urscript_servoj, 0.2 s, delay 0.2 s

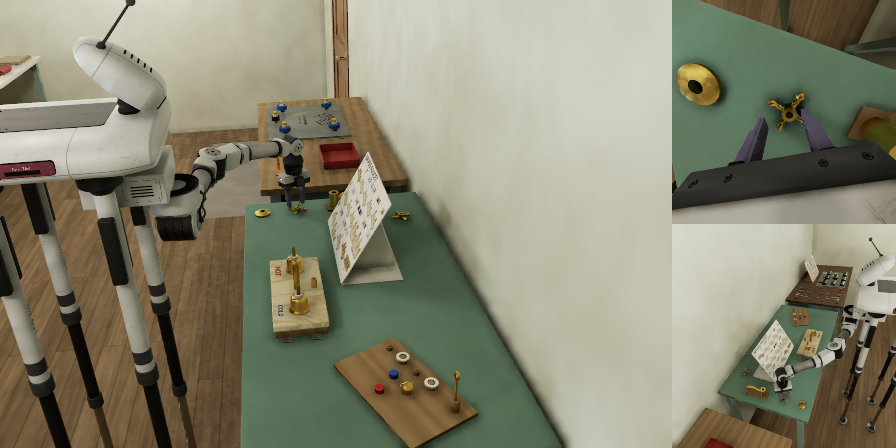R joints -84 93 104 50 79 82 97, 580 589 44, 0 -1 -100, 88 48 -1, 47. Torso joints 674. Base. Camera 474 -1448 1027, 11 88 -47, 99 -14 -3
servoj([-1.4684, 1.6196, 1.8075, 0.8669, 1.3737, 1.4303, 1.6946])
rq_move(145)
set_torso([0.674])
set_base([0.000, 0.000, 0.0000])

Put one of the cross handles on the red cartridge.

servoj([-1.4339, 1.5774, 1.8206, 0.8117, 1.3894, 1.3977, 1.7107])
set_base([0.000, 0.000, 0.0003])
